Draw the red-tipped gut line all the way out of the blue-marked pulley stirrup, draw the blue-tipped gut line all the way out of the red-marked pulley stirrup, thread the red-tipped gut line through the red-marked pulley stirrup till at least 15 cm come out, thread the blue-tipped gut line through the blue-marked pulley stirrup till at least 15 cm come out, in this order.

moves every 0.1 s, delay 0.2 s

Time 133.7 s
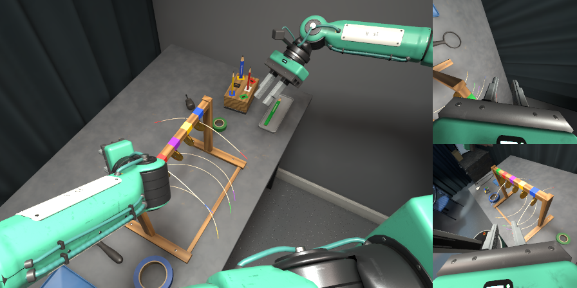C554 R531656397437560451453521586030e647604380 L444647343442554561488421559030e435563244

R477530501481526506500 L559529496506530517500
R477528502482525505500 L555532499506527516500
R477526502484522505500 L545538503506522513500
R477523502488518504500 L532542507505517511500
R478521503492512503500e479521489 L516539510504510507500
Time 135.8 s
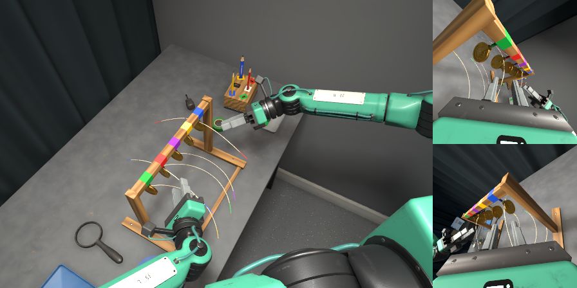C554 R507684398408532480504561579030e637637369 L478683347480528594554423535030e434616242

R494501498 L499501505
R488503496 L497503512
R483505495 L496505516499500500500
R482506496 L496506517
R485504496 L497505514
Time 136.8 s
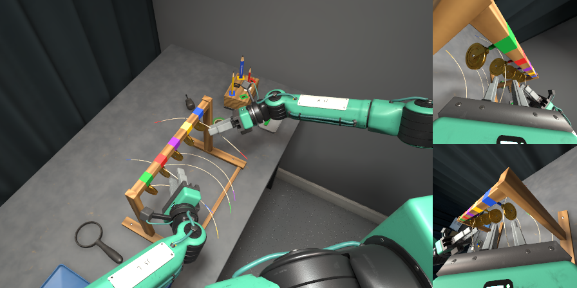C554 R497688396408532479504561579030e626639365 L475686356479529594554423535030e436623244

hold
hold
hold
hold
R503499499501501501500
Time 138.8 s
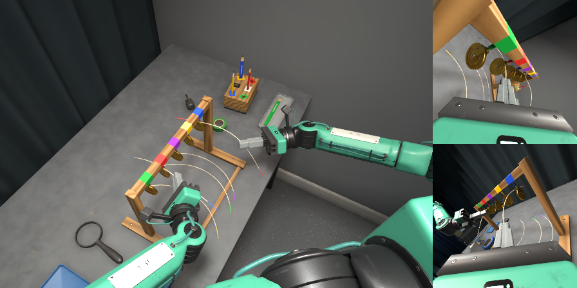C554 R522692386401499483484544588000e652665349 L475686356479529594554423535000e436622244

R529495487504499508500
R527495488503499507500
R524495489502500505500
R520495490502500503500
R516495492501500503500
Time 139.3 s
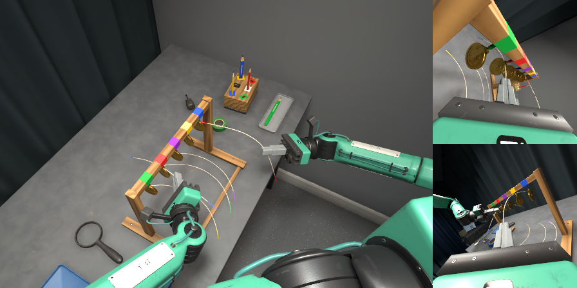C554 R539690379403484481476534591000e668672339 L475686356479529594554423535000e436622244

R512496494
R508497496
R506498497
R504499498
hold
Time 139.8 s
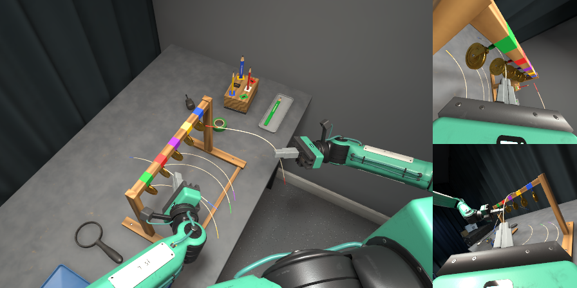C554 R545689376404481481476532591000e673672337 L475686356479529594554423535000e436622244

hold
hold
hold
hold
R501500499
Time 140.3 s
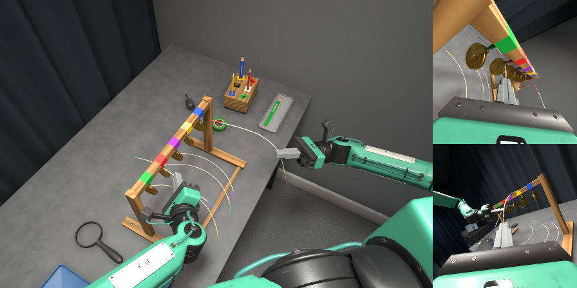C554 R546689376404481481476533591000e674672336 L475686356479529594554423535000e436622244

hold
hold
hold
hold
hold
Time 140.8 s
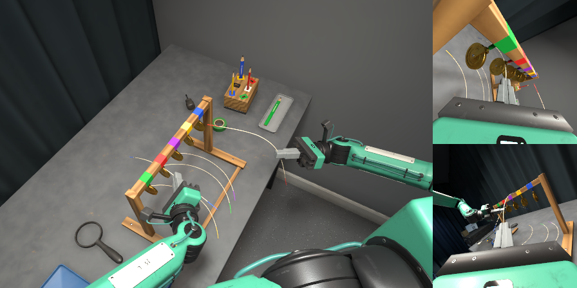C554 R546689376404481481476533591000e673673336 L475686356479529594554423535000e436622244

hold
hold
R501499499
hold
hold
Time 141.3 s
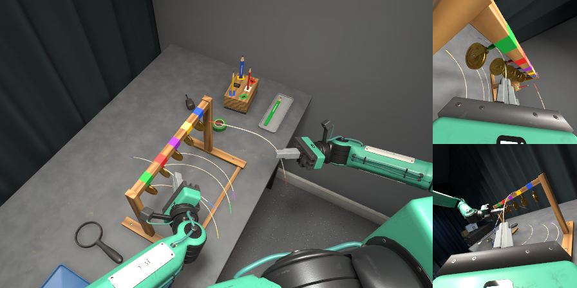C554 R546689376404481481476533591000e673673336 L475686356479529594554423535000e436622244

hold
hold
L503499499
L504500498501499501500
L506500496502498503500
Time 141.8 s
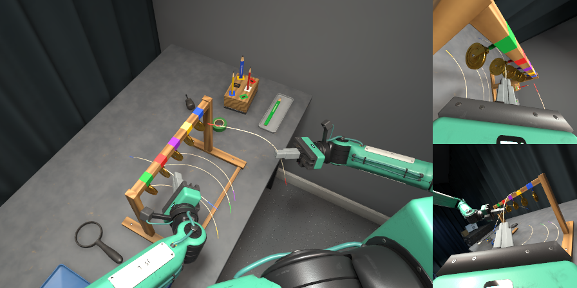C554 R546689376404481481476533591000e673673336 L475686356479529594554423535000e436622244

L507501495503498504500
L510501494503498505500
L513502493504497506500
L516503491505496508500
L518504489506496509500
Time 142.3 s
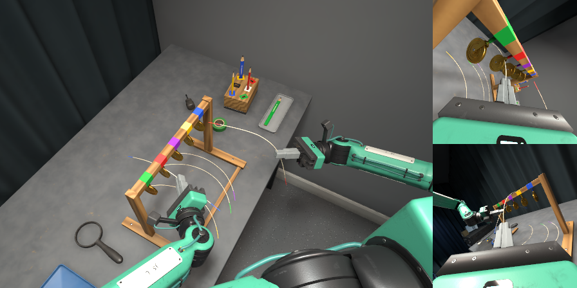C554 R546689376404481481476533591000e673673336 L479687354475523594558426534000e439630243

L521505487507495511500
L523505486508495512500
R500499497 L526504485508494512500
R499499494 L528503484508494513500
R497499491500501500500 L529502483508494514500
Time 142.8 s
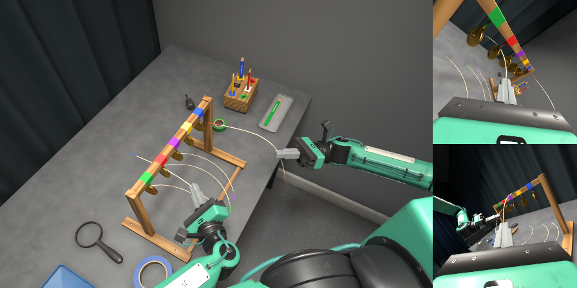C554 R546689376404481481476533591000e673673336 L489690349464506593569434531000e450649240

R496499488500502500500 L530500481507495513500e525529498
R494499483500502499500 L530499479506495512500e523524497
R492500479500503499500 L529498477506496511500
R489500474499504499500 L527497474505497510500
R486500470499504499500 L524495472505498509500
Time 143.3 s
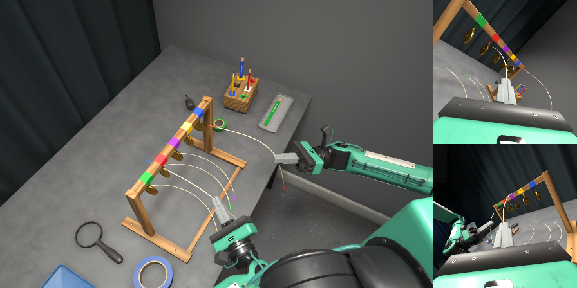C554 R544689371403482483478533592000e674674334 L503691340456487589579447531000e461662239

R483499467499505499500 L519495469504499507500
R481499465499506499500 L514495467503500505500
R480500462499506498500 L509495465502502504500
R479500460499506498500 L504494464502503503500e490487488
R479500461499506499500 L499495464501504502500
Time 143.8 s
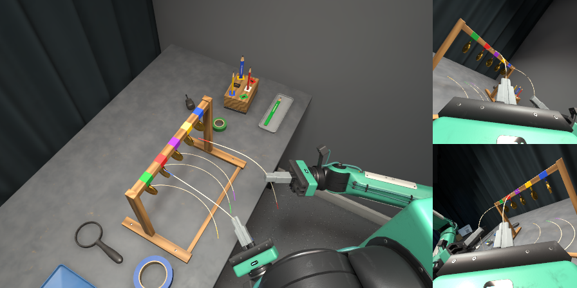C554 R536689355402484492487535593000e674680323 L515689325457474586585457530000e468666232

R479500464499506499500 L495496466501505501500
R481500467499505499500 L492496468501506500500
R483500470499504499500 L490497471500506500500
R485500475499504499500 L490497475500505500500
R488500479499504499500 L491497479500504500500
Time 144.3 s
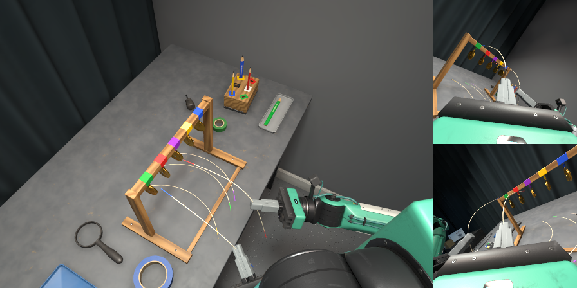C554 R524689335401487503498537593000e668687308 L514687307465472589588459522000e461656225

R491499483 L492498484500504501500
R494499487500502499500 L494498487501503501500
R495500492 L496498491501502500500
R497500493 L498498494500502500500
hold
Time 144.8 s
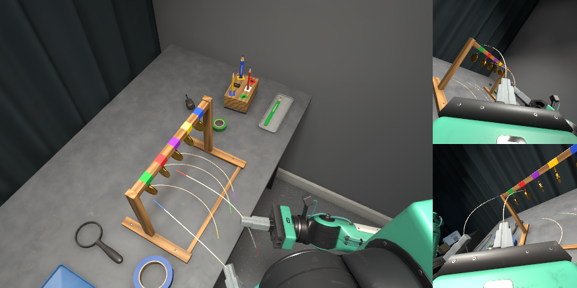C554 R518689324401489509504538592000e663690298 L509686296473472592590459514000e454646223

hold
hold
hold
hold
hold
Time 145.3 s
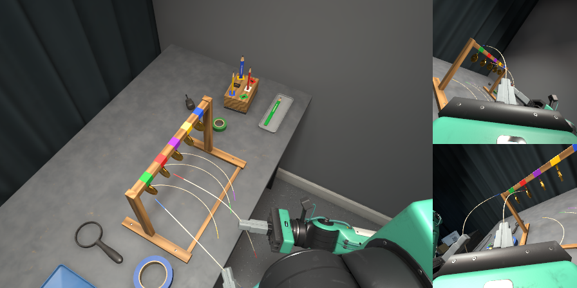C554 R517690323401489510505538592000e662690296 L508685295474472592590459513000e453645223

hold
hold
hold
hold
hold
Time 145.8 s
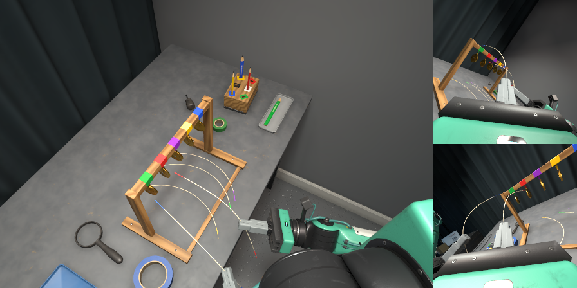C554 R517690323401489510505538592000e662690297 L508686295474472592590459513000e453645223

R500499500
R499499501
R498500501
R498500501
R497500502
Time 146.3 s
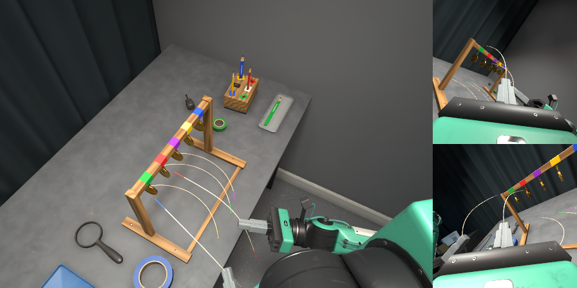C554 R516690323401489510505538592000e661690297 L508686295474472592590459513000e453645223

R497500502
R497500502
R497500502
R497500502
R498500502
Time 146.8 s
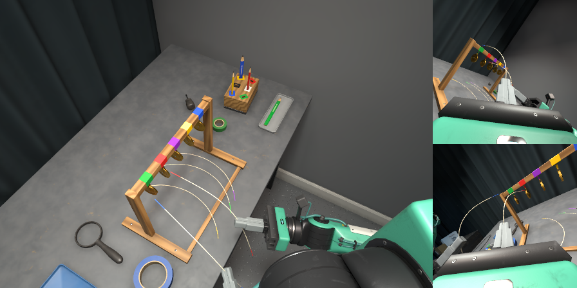C554 R514690325401489510505538592000e659690298 L508686295474472592590459513000e453645223

R498499501
R498499501
hold
hold
hold
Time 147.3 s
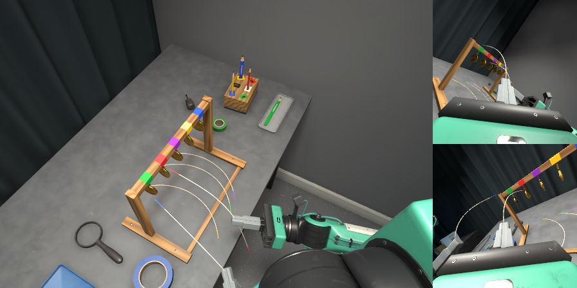C554 R512690326401489510505538592000e657690298 L508686295474472592590459513000e453645223

hold
hold
hold
hold
hold
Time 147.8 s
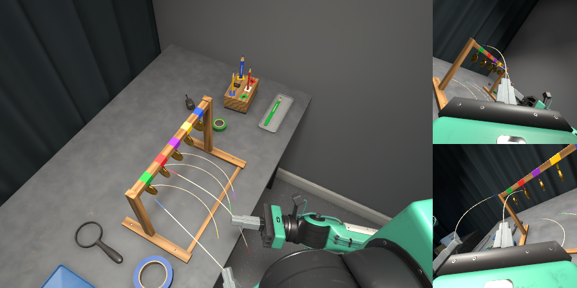C554 R512690326401489510505538592000e657690299 L508686295474472592590459513000e453645223

hold
hold
hold
hold
hold
